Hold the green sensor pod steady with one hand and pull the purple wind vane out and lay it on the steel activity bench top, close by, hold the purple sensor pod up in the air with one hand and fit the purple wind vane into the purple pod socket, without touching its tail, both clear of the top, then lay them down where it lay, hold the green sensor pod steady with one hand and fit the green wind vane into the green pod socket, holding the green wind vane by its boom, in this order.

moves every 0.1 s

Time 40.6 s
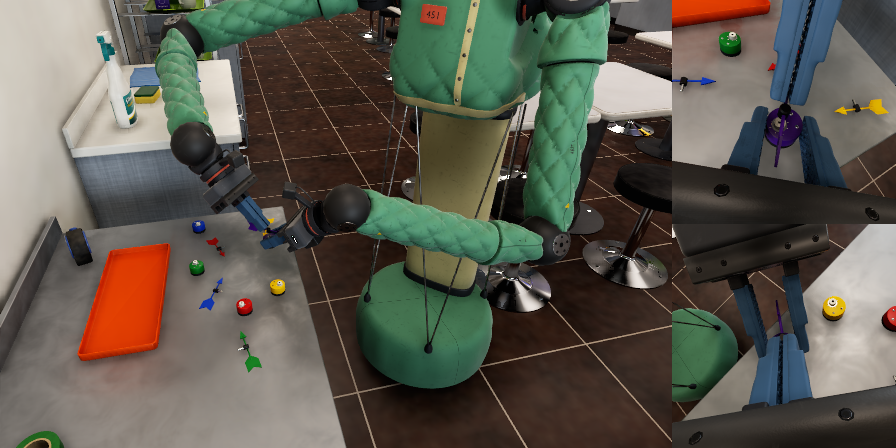C535 R466633440562574473461500408002e400567574 L467642441425558532539500592029e623652456

R501501500
R501502500
R501502500
hold
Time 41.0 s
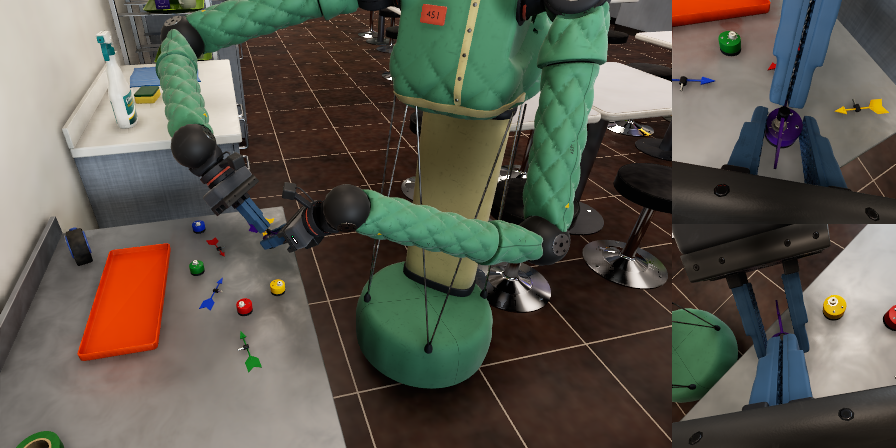C535 R466635440562574473461500408002e400568574 L467642441425558532539500592029e623652456

R502501501
hold
hold
hold
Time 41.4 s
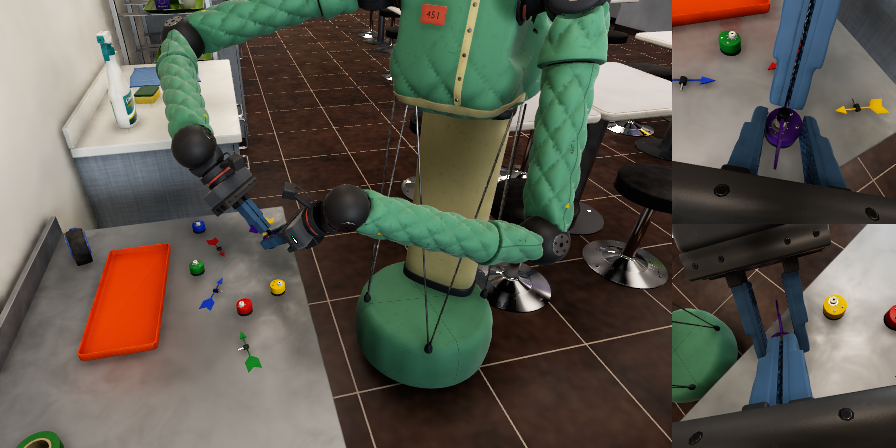C535 R466635440562574473461500408002e400568574 L467642441425558532539500592029e623652456

R501500500
R502501500501500501500
R502503500501500502500
R502504500501500502500
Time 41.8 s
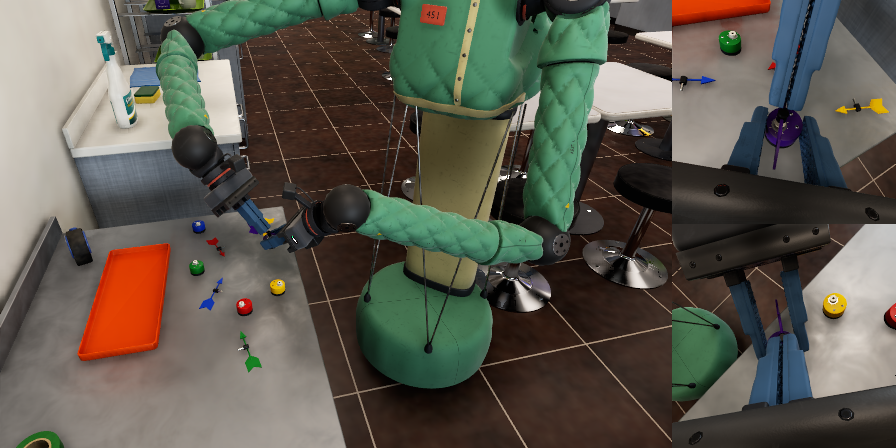C535 R466635440561574474460500408002e400568574 L467642441425558532539500592029e623652456

R502505500501500502500 L501497500
R502506500501500503500
R503507501501500503500
R503507501501500503500
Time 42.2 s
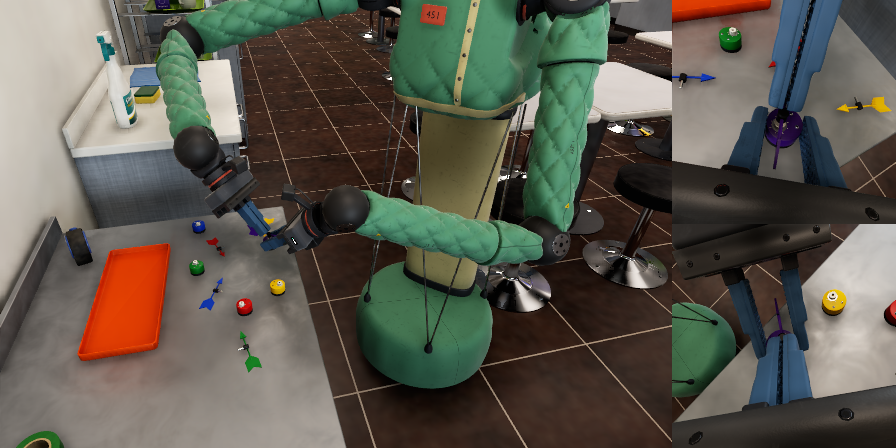C535 R466636440559576474460500408002e400568573 L467643441426559531539500592029e623651456

R503507501501500503500
hold
R503504501501500500500
R503501501500500498500
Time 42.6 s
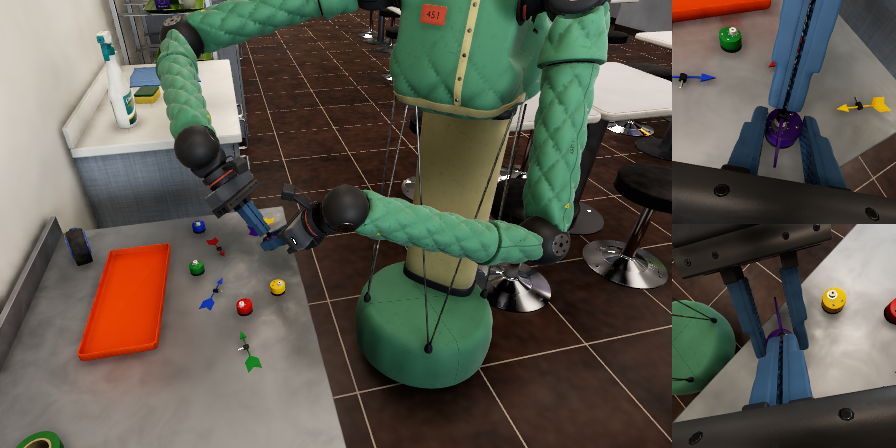C535 R466636440559577475460500408002e400567573 L467643441426559531539500592029e623651456

R503500501499500497500
R503499501499500497500
hold
hold
